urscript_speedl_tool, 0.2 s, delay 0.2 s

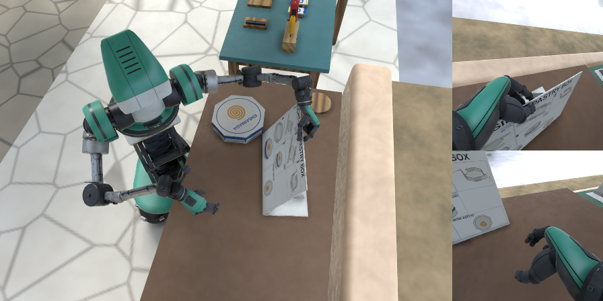R -129 1296 567, 40 82 41, 66 6 -75, 64, tips 15 7 124, 24 87 126, 6 86 125, -10 40 66, -21 39 60. L 247 1154 761, -48 62 -62, -88 -35 34, 0, tips 18 -38 124, 26 -53 125, 3 -47 121, -10 -40 59, -21 -40 53. Base. Camera 1405, -4 85 53, 100 5 0

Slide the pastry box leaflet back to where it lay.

speedl(in_tool([0.000, 0.000, 0.000, 0.00, 0.00, 0.00]), a=5) # right
rq_move(85) # right
set_thumb([0.000, 0.000, 0.000]) # right
set_index([0.000, 0.000, 0.000]) # right
set_middle([0.000, 0.000, 0.000]) # right
set_ring([0.000, 0.000, 0.000]) # right
set_little([0.000, 0.000, 0.000]) # right
speedl(in_tool([-0.001, 0.004, -0.003, 0.00, 0.00, 0.00]), a=5) # left
rq_move(255) # left
set_thumb([-0.006, 0.001, 0.001]) # left
set_index([0.000, 0.000, 0.000]) # left
set_middle([0.000, 0.000, 0.000]) # left
set_ring([0.000, -0.005, -0.001]) # left
set_little([-0.002, -0.005, -0.004]) # left
set_base([0.000, 0.000, 0.00])
